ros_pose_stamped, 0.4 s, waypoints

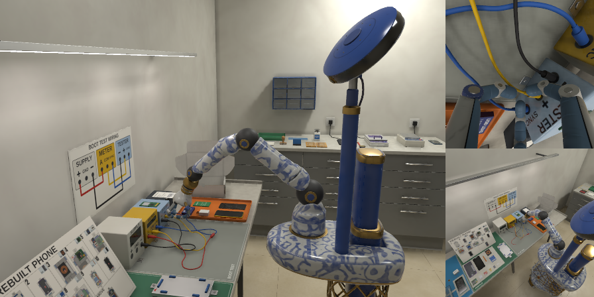R 685 -72 44, 44 0 -90, 90 1 44, 20, tips 0 -14 131, 17 11 134, -17 11 134. Base. Camera 115 1413 771, 21 -95 -24, -98 -21 -2
pose: {position: {x: 0.6853, y: -0.0720, z: 0.0439}, orientation: {x: 0.684, y: 0.694, z: 0.158, w: 0.159}}
gripper: {position: 0.0204}
thumb: {thumb_x: 0.0000, thumb_y: -0.0140, thumb_z: 0.1310}
index: {index_x: 0.0167, index_y: 0.0106, index_z: 0.1341}
middle: {middle_x: -0.0174, middle_y: 0.0114, middle_z: 0.1339}
base: {forward: 0.0000, left: 0.0000, turn_left: 0.000}

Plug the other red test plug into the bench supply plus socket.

pose: {position: {x: 0.6224, y: -0.0650, z: 0.0739}, orientation: {x: 0.799, y: 0.558, z: 0.124, w: 0.187}}
gripper: {position: 0.0199}
thumb: {thumb_x: 0.0000, thumb_y: -0.0185, thumb_z: 0.1328}
index: {index_x: 0.0153, index_y: 0.0093, index_z: 0.1327}
middle: {middle_x: -0.0154, middle_y: 0.0094, middle_z: 0.1329}
base: {forward: 0.0002, left: -0.0003, turn_left: 0.000}
